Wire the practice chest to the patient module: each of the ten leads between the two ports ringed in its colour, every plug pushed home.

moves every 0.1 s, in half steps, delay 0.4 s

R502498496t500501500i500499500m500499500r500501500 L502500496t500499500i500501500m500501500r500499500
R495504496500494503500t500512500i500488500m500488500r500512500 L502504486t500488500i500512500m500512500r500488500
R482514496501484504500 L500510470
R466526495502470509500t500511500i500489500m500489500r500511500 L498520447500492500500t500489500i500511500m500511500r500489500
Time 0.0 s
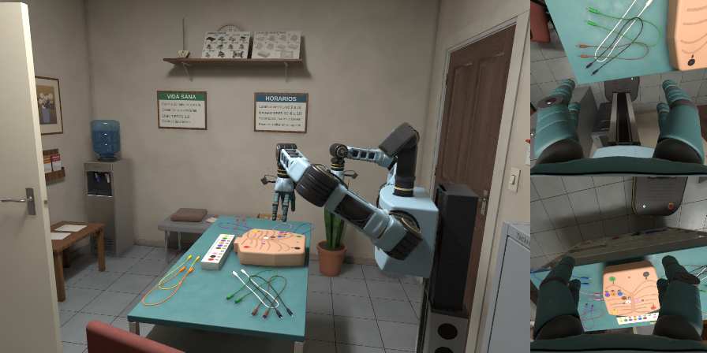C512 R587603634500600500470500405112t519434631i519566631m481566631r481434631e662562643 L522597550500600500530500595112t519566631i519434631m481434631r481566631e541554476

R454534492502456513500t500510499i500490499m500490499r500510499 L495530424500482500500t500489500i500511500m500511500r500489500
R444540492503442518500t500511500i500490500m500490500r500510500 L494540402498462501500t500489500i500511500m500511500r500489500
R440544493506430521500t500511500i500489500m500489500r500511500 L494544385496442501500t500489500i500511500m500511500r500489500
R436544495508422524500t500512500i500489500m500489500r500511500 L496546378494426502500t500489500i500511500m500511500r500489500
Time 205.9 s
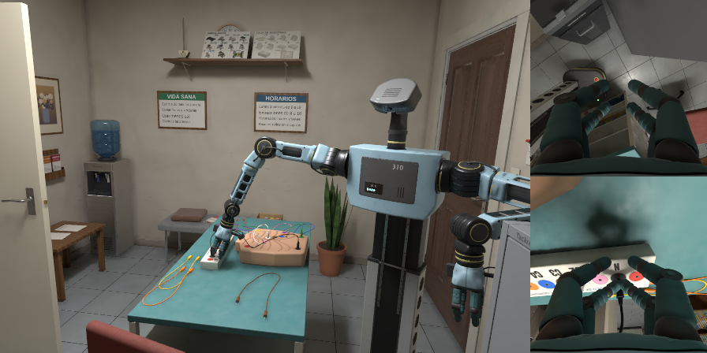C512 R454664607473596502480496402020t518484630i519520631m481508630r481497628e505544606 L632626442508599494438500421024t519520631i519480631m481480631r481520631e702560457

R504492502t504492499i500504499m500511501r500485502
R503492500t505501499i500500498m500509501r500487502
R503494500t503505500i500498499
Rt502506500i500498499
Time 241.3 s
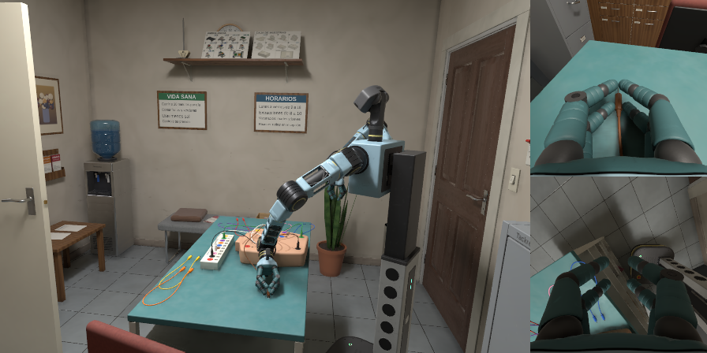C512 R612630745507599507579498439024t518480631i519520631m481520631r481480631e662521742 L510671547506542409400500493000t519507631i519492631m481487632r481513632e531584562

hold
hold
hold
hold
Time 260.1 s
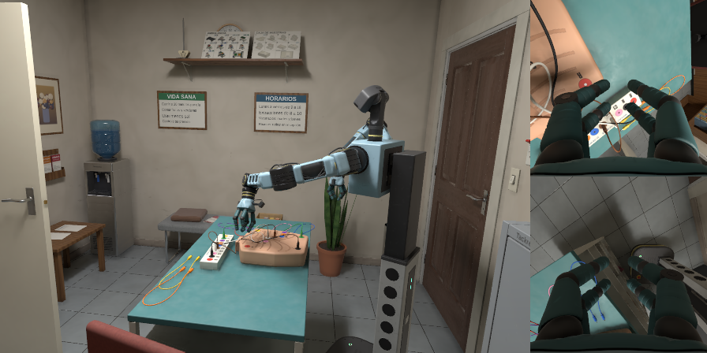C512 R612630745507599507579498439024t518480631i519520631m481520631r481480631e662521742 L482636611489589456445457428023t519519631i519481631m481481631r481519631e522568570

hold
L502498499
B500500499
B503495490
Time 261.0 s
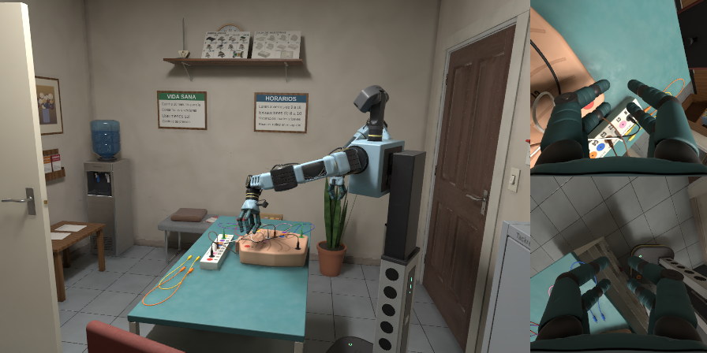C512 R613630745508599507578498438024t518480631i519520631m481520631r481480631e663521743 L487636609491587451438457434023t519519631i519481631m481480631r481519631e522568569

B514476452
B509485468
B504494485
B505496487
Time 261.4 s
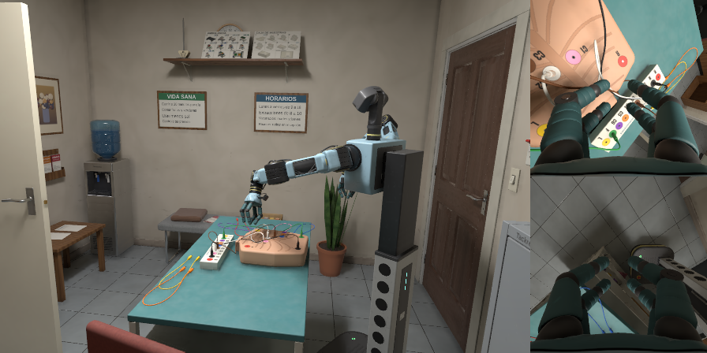C512 R633631761509600505568498427024t518480631i519520631m481520631r481480631e683522750 L488636646484586452429456445023t519519631i519481631m481480631r481519631e517568600

B512491473
B520483454
B525478442
B526476438
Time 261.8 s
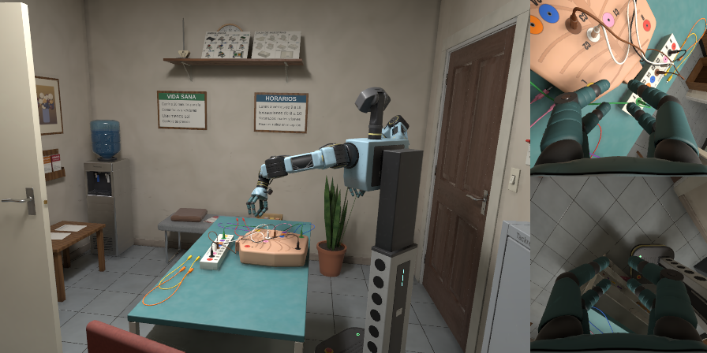C512 R650631769508600504560498420024t518480631i519520631m481520631r481480631e697521753 L493635670479586454424456453023t519519631i519481631m481480631r481519631e516568620

B525478442
L502498489 B520482452
B513488469
B505495487
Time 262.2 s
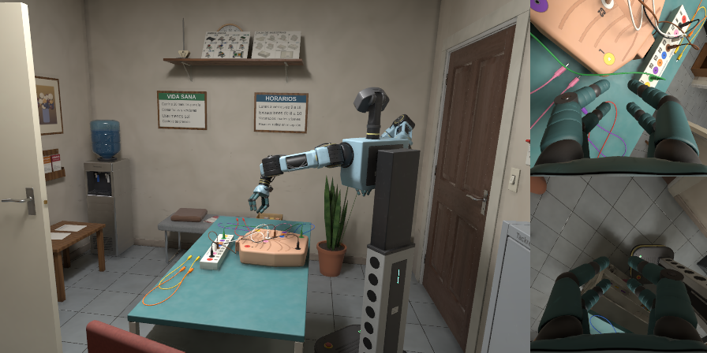C512 R663630775510599504550498413024t518480631i519520631m481520631r481480631e709522755 L495636695474587457419457462023t519519631i519481631m481480631r481519631e514568646

hold
hold
hold
hold
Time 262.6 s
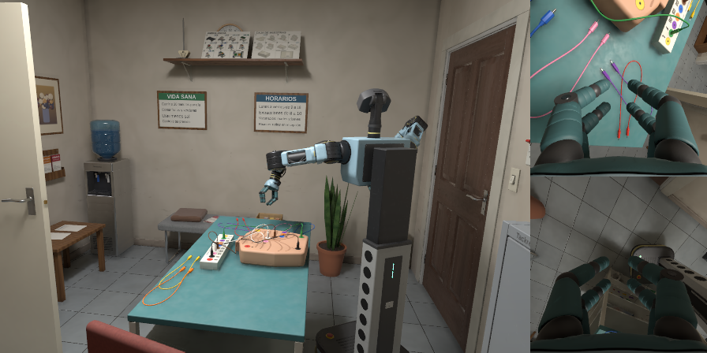C512 R684631784509600502537498407024t518480631i519520631m481520631r481480631e726521755 L507635728467586461414456474023t519519631i519481631m481480631r481519631e517568674

hold
hold
hold
hold
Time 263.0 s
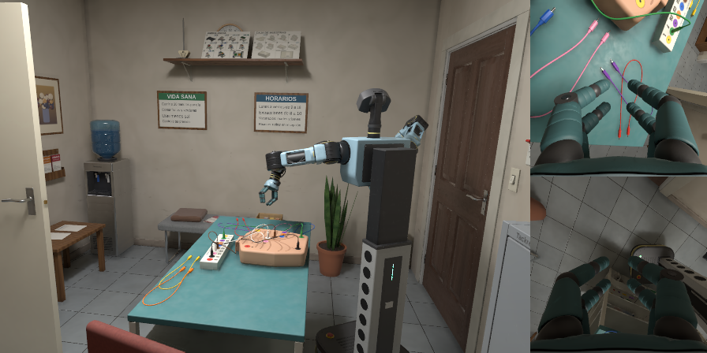C512 R684630783510599502537499407024t518480631i519520631m481520631r481480631e726521756 L506636727468586461414456474023t519519631i519481631m481480631r481519631e517568675

L506498481496504498500
L514498465488508497500
L525498439477516492500
L531498422466522488500
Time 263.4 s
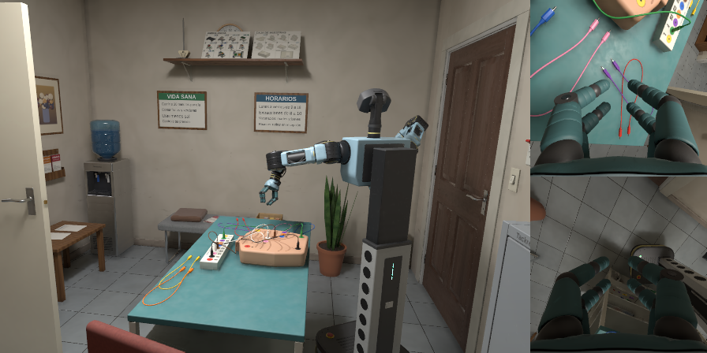C512 R684630783510599502537498407024t518480631i519520631m481520631r481480631e726521756 L507636728468586461414456474023t519519631i519481631m481480631r481519631e517568675

L537506405454530482500
L537518400445534476500
L535542404440536470500
L531564417438534467500e511528524
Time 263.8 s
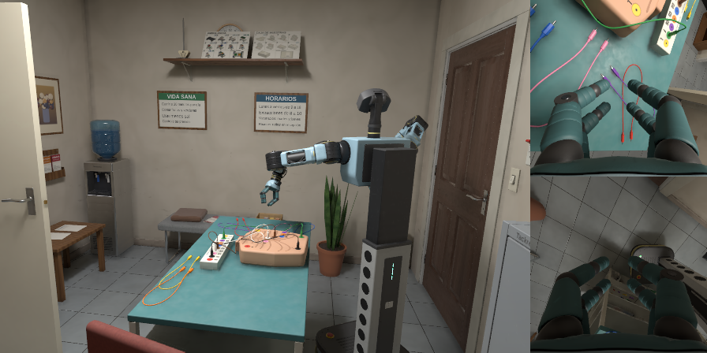C512 R684630783510599502537498407024t518480631i519520631m481520631r481480631e726521756 L508635724467585459413456479023t519519631i519481631m481480631r481519631e516568673

L522582436442528466500e517532550
L515590454449524468500e524538562
L508586467461518474500e527538560
L501576474473512480500e527538547
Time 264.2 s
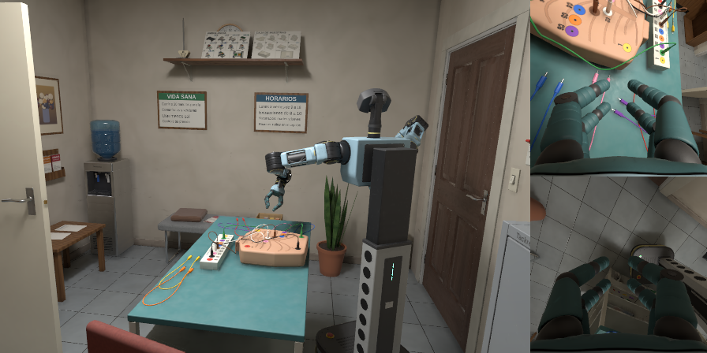C512 R684630783510599502537498407024t518480631i519520631m481520631r481480631e726521756 L515638706467573440406467511023t519519631i519481631m481480631r481519631e516569670

L498558481
L499544486496502495500
L500524490
L499510496
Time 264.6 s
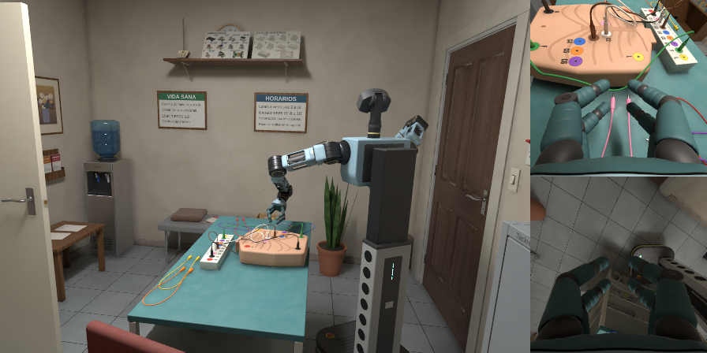C512 R684630783510599502537498407024t518480631i519520631m481520631r481480631e726521756 L517651696469558424406491532023t519519631i519481631m481480631r481519631e520576679

hold
hold
hold
L501514494495500504500
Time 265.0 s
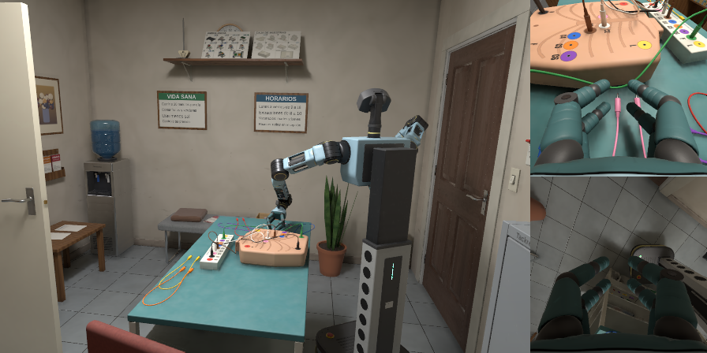C512 R684630783510599502537498407024t518480631i519520631m481520631r481480631e726521756 L517662693470553420406500535023t519519631i519481631m481480631r481519631e523580682

L501530492491500504500
L503540490486500505500
L501540492486500505500
L501534494488500504500
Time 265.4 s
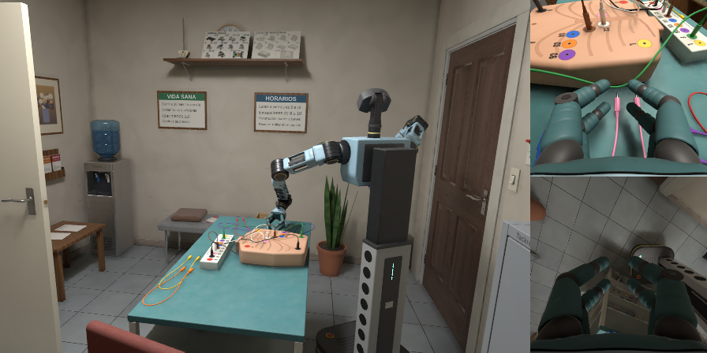C512 R684630783510599502537498407024t518480631i519520631m481520631r481480631e726521756 L517662693470553421406500535023t519519631i519481631m481480631r481519631e523580682

L501524494492500503500
L500514497
hold
hold
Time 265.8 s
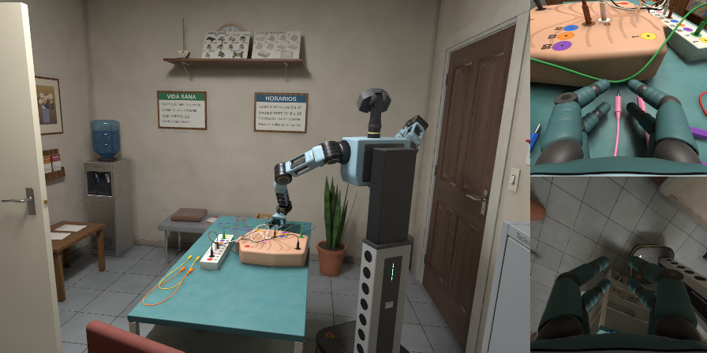C512 R684630783510599502537498407024t518480631i519520631m481520631r481480631e726521756 L517669692469545416406500535023t519519631i519481631m481480631r481519631e528586687

hold
hold
hold
L500500497t500495500i500505500m500505500r500495500
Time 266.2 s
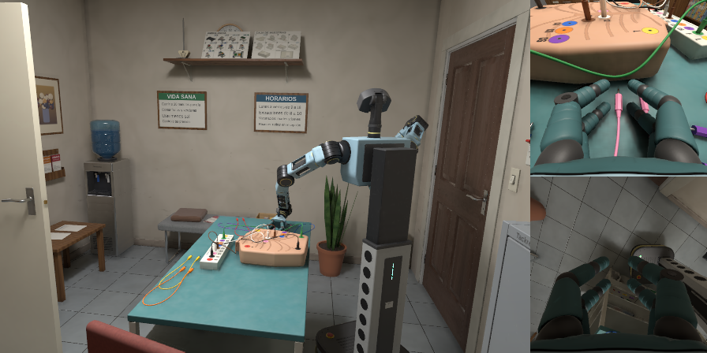C512 R684630783510599502537498407024t518480631i519520631m481520631r481480631e726521756 L517671691468542415406500535023t519519631i519481631m481480631r481520631e531589689

hold
Lt500494500i500505500m500505500
L499500498t500494500i500505500m500506500r500495500
Lt500494500i500505500m500506500r500495500
Lt500494500i500505500m500506500r500495500
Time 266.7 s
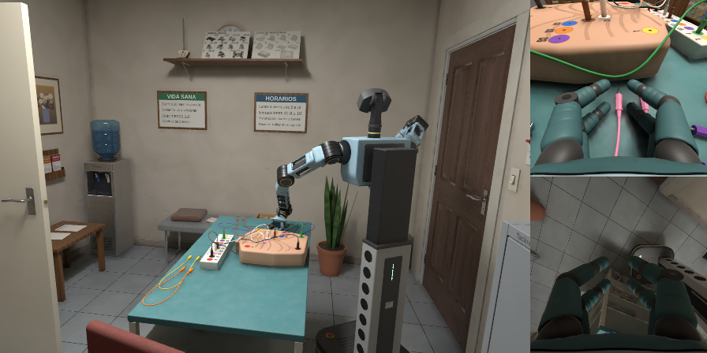C512 R684630783510599502537498407024t518480631i519520631m481520631r481480631e726521756 L517671691468542415406500535019t519517631i519482631m481481631r481519631e531589689

Lt500494500i500505500m500507500r500495500
Lt500495500i500505500m500502499r500499500
Li500505500
Lt500510500i500492500m500508497r500492497
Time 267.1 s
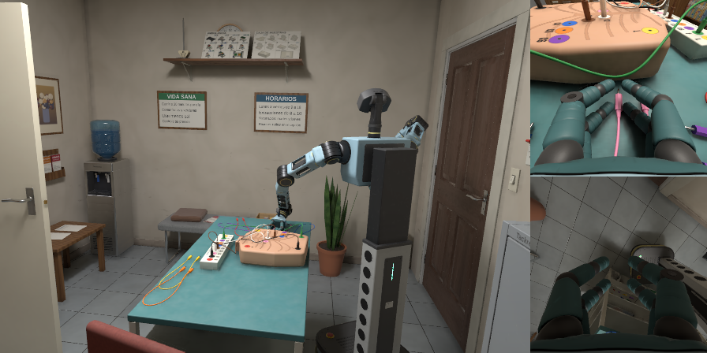C512 R684630783510599502537498407024t518480631i519520631m481520631r481480631e726521756 L517671692468543415406500535006t519510631i519488631m481486632r481513631e531589689

Lm500518492r500485493
Lt500510499m500519491
hold
hold
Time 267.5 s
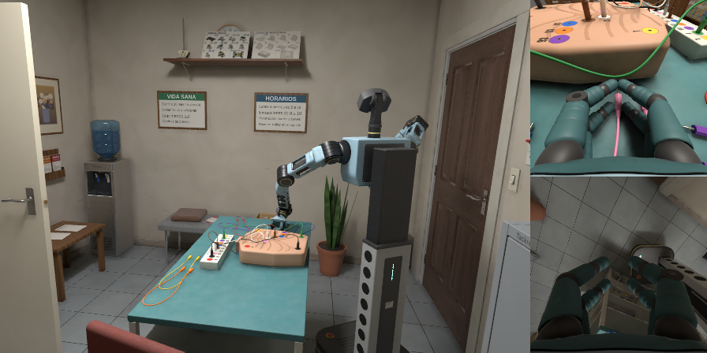C512 R684630783510599502537498407024t518480631i519520631m481520631r481480631e726521756 L517671692468543415406500535000t519506632i519492632m481487632r481512632e531589689

Lm499517492
hold
hold
hold
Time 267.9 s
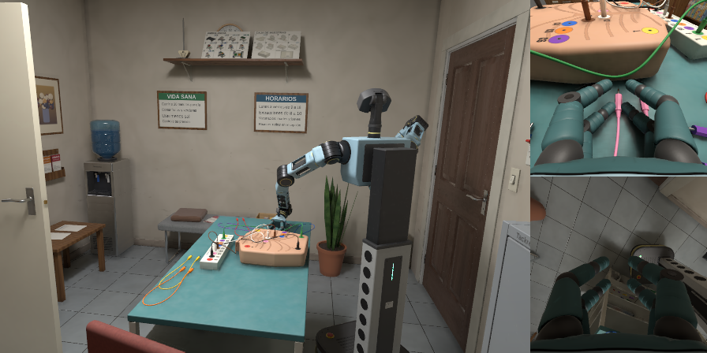C512 R684630783510599502537498407024t518480631i519520631m481520631r481480631e726521756 L517671691468543415406500535017t519517631i519484631m481489631r481511631e531589689

hold
L500482497
L499462496504500499500
L498438487512500496500
L494424475524500492500
L493412460536500488500
L491404452545498484500
L491402444551498482500
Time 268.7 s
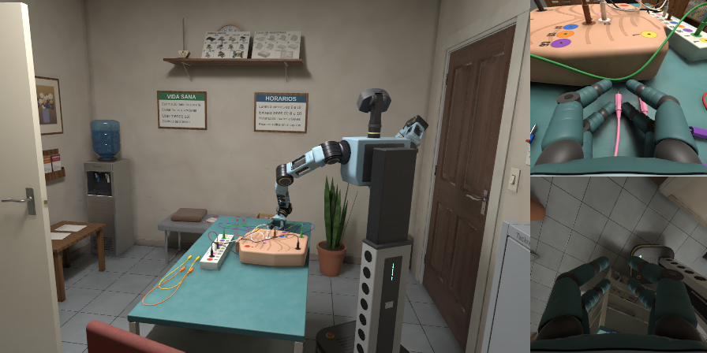C512 R684630783510599502537498407024t518480631i519520631m481520631r481480631e726521756 L517669691468543416406500535018t519517631i519483631m481489631r481511631e529587688

L489406441556498481500
L488414434557498480500
L487422430559498479500
L486432421559498479500e595428302
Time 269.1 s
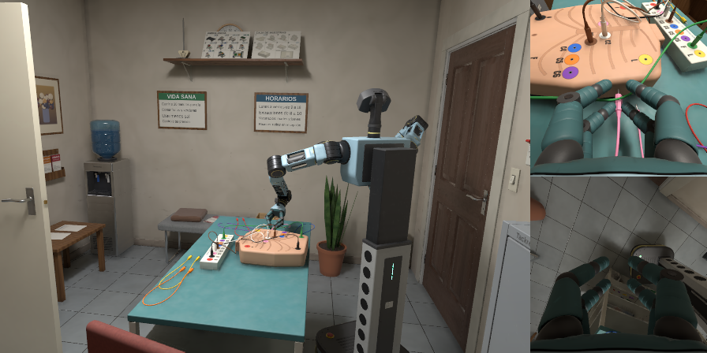C512 R684630783510599502537498407024t518480631i519520631m481520631r481480631e726521756 L516655686471561426407499536018t519517631i519483631m481489631r481511631e517572670

L489450428550498483500
L494474455
L498490481
L499498498502500499500
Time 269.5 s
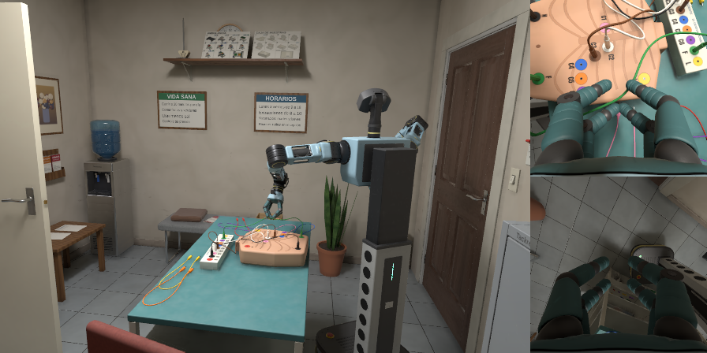C512 R684630783510599502537498407024t518480631i519520631m481520631r481480631e726521756 L514640676481586453406498535018t519517631i519483631m481495629r481507629e519555635

hold
hold
hold
Li500499500m500503498r500498499
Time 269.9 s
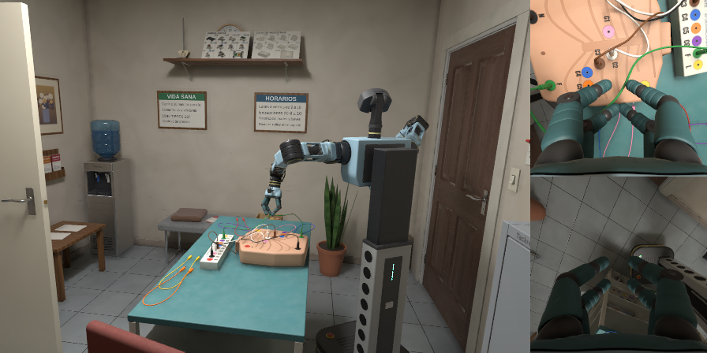C512 R684630783510599502537498407024t518480631i519520631m481520631r481480631e726521756 L512634667488596473406498534018t519517631i519483631m481495629r481507629e532548615

Lt500503501i500497500m500485503r500513502
hold
Lt500502500
Lm500493501
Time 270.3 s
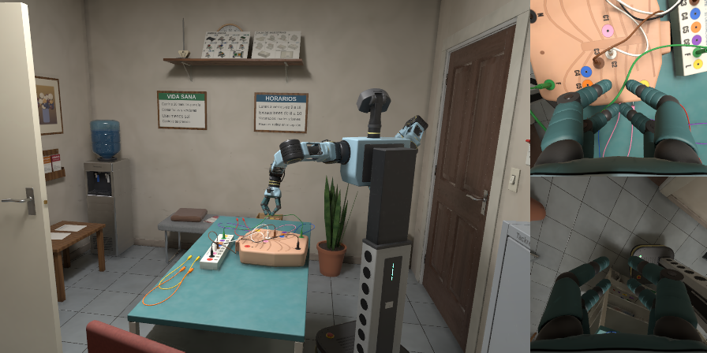C512 R684630783510599502537498407024t518480631i519520631m481520631r481480631e726521756 L512634668489596473406498534018t519517631i519483631m481495629r481507629e533548615

Lm500497500
hold
L504498509497500502500
L509498526492502503500
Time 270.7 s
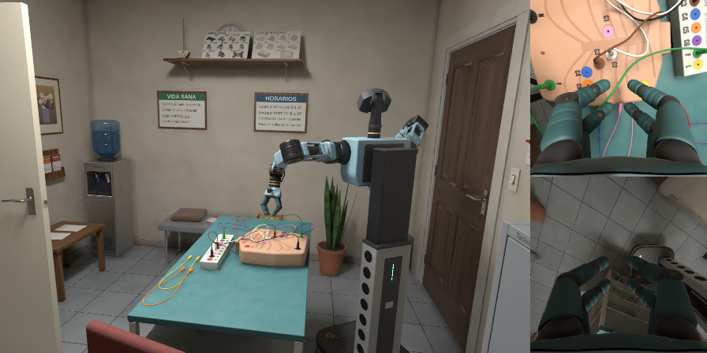C512 R684630783510599502537498407024t518480631i519520631m481520631r481480631e726521756 L512634667488596473406498534022t519519632i519481631m481485631r481516631e532548615

L513500545483502508500
L519504558476504511500
L521520569465506513500
L522538573458506517500
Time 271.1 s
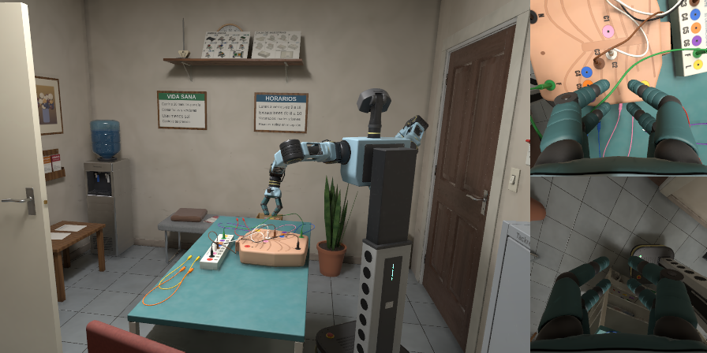C512 R684630783510599502537498407024t518480631i519520631m481520631r481480631e726521756 L512634668488595472406498534023t519519631i519480631m481481631r481520631e532548615

L520558567450508520500
L519572558447508522500
L518580544451508521500
L515580534456506518500
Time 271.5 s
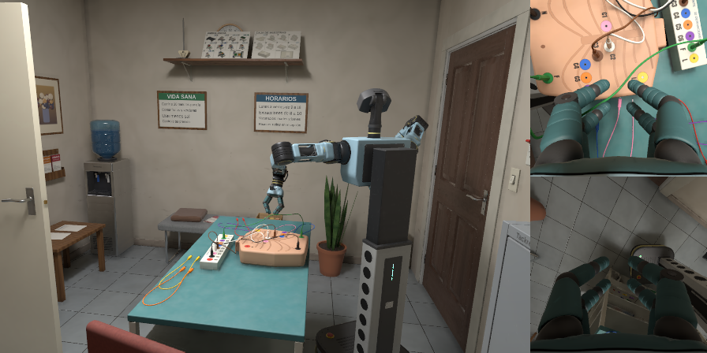C512 R684630783510599502537498407024t518480631i519520631m481520631r481480631e726521756 L515635677482590460407498536023t519519631i519480631m481480631r481520631e522553630

L510574520465506513500
L506568508473506510500e532556586
L502556499485504506500
L498544494
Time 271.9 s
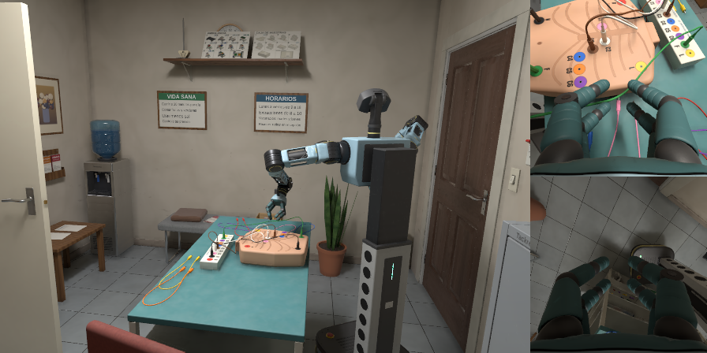C512 R684630783510599502537498407024t518480631i519520631m481520631r481480631e726521756 L517646687470570435408499540023t519519631i519480631m481480631r481520631e515567661

L498528494
L499514496
hold
hold
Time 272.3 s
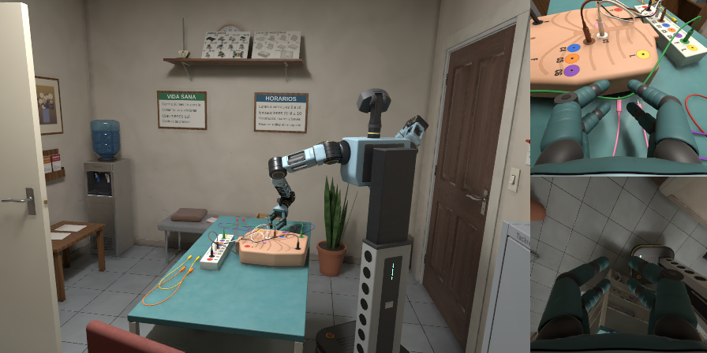C512 R684630783510599502537498407024t518480631i519520631m481520631r481480631e726521756 L518659690464553424410500543023t519519631i519480631m481480631r481520631e520578678

L500500497500500500500
hold
hold
L499510496497500502500
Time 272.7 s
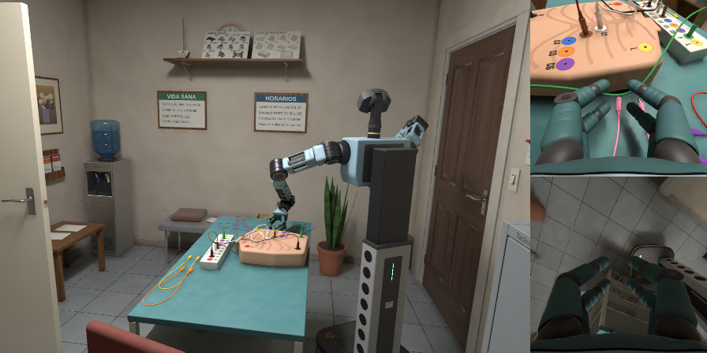C512 R684630783510599502537498407024t518480631i519520631m481520631r481480631e726521756 L518662689463553424410500543023t519519631i519480631m481480631r481520631e521579679

L497526492491500504500
L496538491488500507500
L496540491486500508500
L498536494488500507500
L499528496491500504500
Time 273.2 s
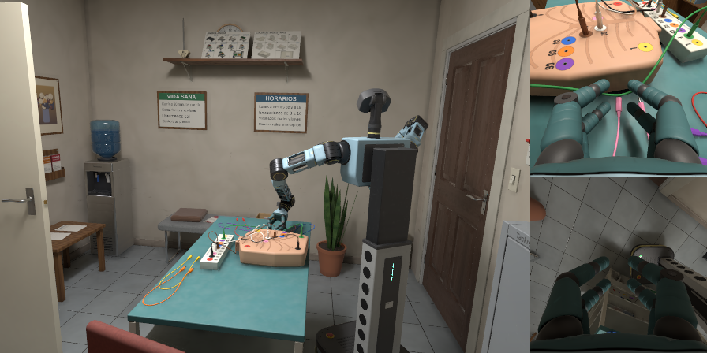C512 R684630783510599502537498407024t518480631i519520631m481520631r481480631e726521756 L518663689463553423410500543023t519519631i519480631m481480631r481520631e522580679

L500518497
hold
hold
hold
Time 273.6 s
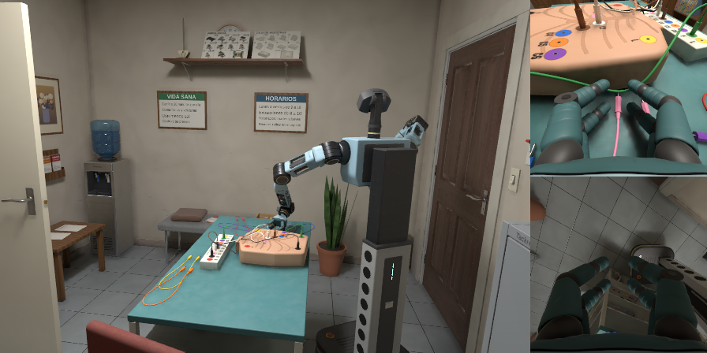C512 R684630783510599502537498407024t518480631i519520631m481520631r481480631e726521756 L517669688462544419410500543023t519519631i519480631m481480631r481520631e527586684

hold
L499500498t500495500i500506500m500505500r500494500
hold
hold
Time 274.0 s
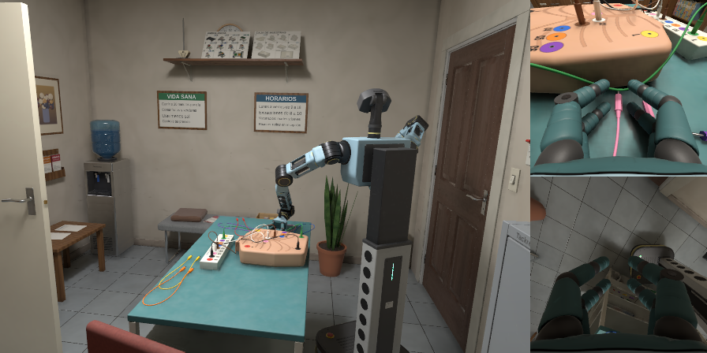C512 R684630783510600502537498407024t518480631i519520631m481520631r481480631e726521756 L517671687461542418410500543023t519519631i519480631m481481631r481520631e529588686

Lt500495500i500506500m500505500r500494500
Lt500495500i500506500m500505500r500493499
Lt500495500i500506500m500505500r500493499
Lt500495500i500506500m500505500r500493499
Lt500495500i500506499m500501499r500498499
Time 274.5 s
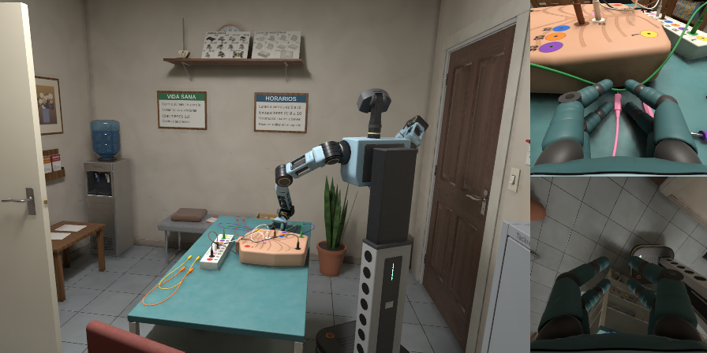C512 R684630783510599502537498407024t518480631i519520631m481520631r481480631e726521756 L516671688461542418410500543014t519515631i519485631m481484631r481517632e529588686

Lt500495500m500500499
Lt500509500i500490500m500509496r500492497
L500500497m500519491r500484493
hold
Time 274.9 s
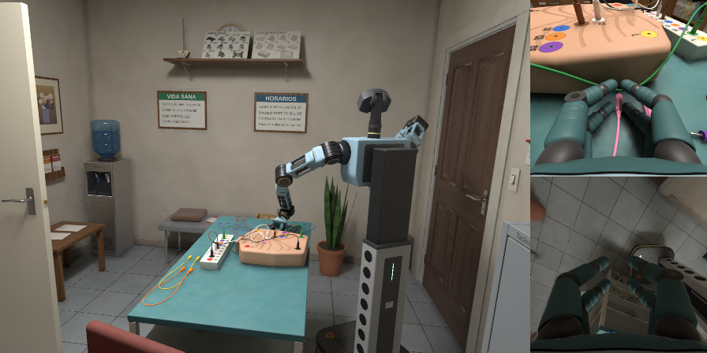C512 R684630783510599502537498407024t518480631i519520631m481520631r481480631e726521756 L517671688461542418410500543002t519509631i519492631m481488632r481513632e529588686

Lm500516492
hold
hold
hold
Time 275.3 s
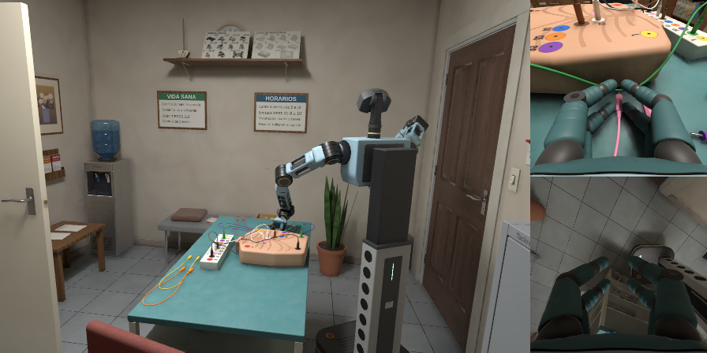C512 R684630783510599502537498407024t518480631i519520631m481520631r481480631e726521756 L516671688461542418410500543009t519513631i519488631m481489631r481513631e529588686

Lr499484493
Lm500515493r499484493
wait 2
L500480497
L501458494503500498500
L496428488508500491500
L493408478515500484500
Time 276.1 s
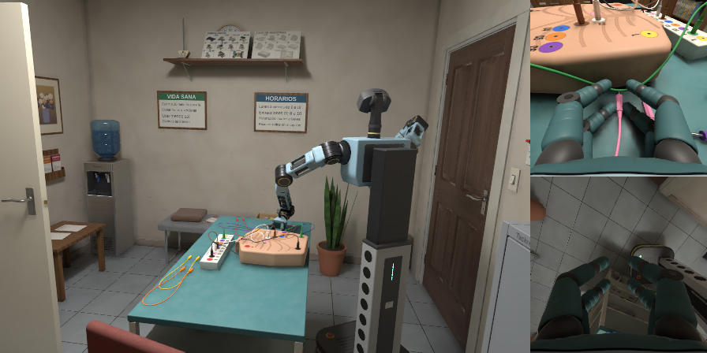C512 R684630783510599502537498407024t518480631i519520631m481520631r481480631e726521756 L517671687461542418410500543018t519517631i519483631m481490630r481513631e529588686

L489388468522500476500
L489376458527500470500
L487370452534502465500
L486372451537502463500
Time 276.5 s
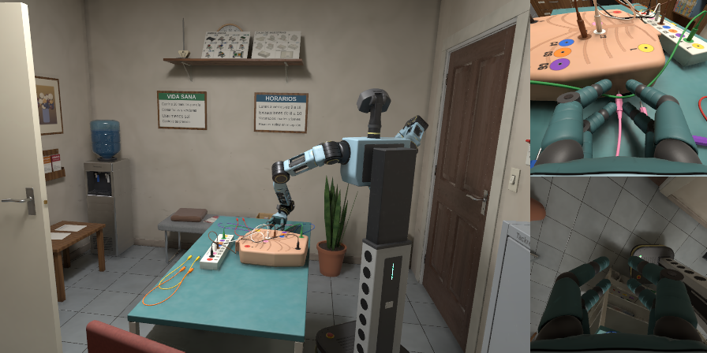C512 R684630783510599502537498407024t518480631i519520631m481520631r481480631e726521756 L516663687462546420410501543018t519517631i519483631m481490630r481513631e524583682

L485374449540504463500
L485376449541506462500
L487378445543508463500
L487386442543508463500e589472351
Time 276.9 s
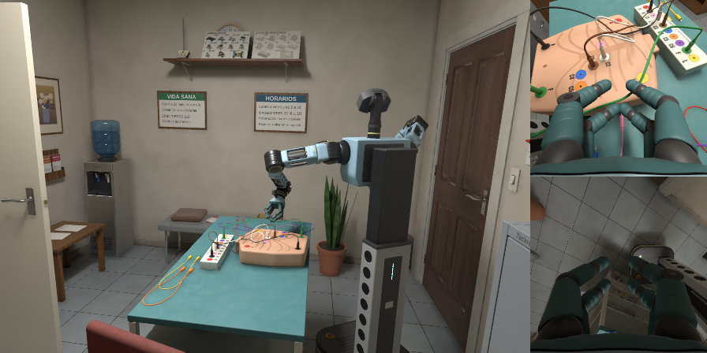C512 R684630783510599502537498407024t518480631i519520631m481520631r481480631e726521756 L514642680472567431411510545018t519517631i519483631m481496628r481507629e515566660

L489424456531506474500e570488400
L495464476
hold
hold
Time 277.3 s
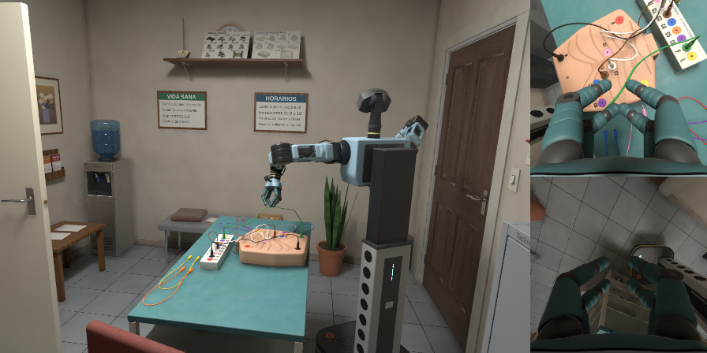C512 R684630783510599502537498407024t518480631i519520631m481520631r481480631e726522756 L512624673486585449416517551018t519517631i519483631m481496628r481507629e522553628

L500500500500500500500
hold
hold
L503498498
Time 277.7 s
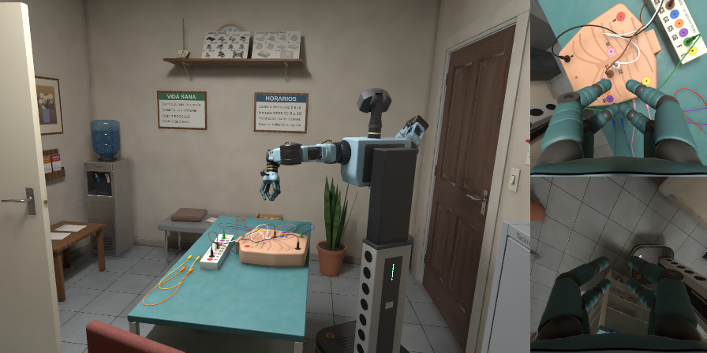C512 R684630783510599502537498407024t518480631i519520631m481520631r481480631e726522756 L511614668494592462419518556018t519517631i519483631m481496628r481507629e531551616

hold
hold
Lt500503500i500497500m500485503r500513502
Lm500484503
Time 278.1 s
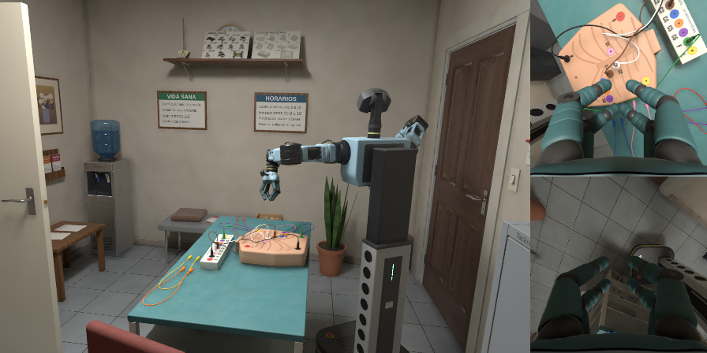C512 R684630783510599502537498407024t518480631i519520631m481520631r481480631e726521756 L511614668494592462419518556018t519517631i519483631m481496628r481507629e532551615

hold
Lm500492501
hold
hold
